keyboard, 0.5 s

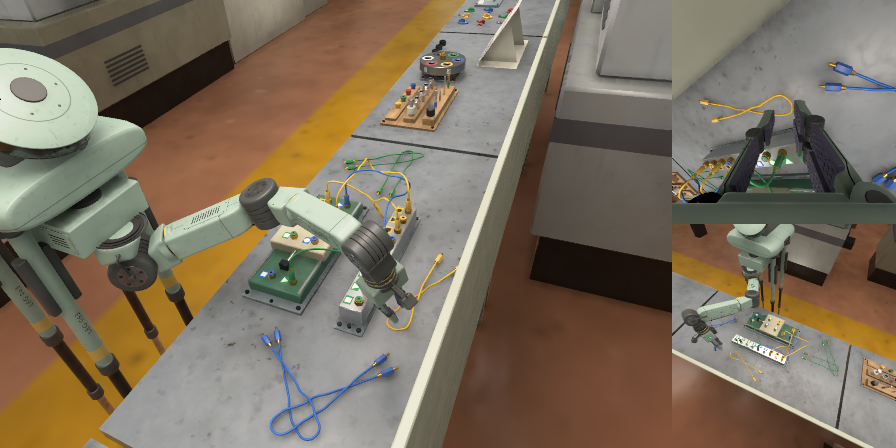R 54 761 643, 20 95 25, -76 31 -57, 24. Base. Camera 893, -6 63 77, 100 9 0

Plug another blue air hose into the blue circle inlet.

> a11 f3 s19 i9 e18 j4
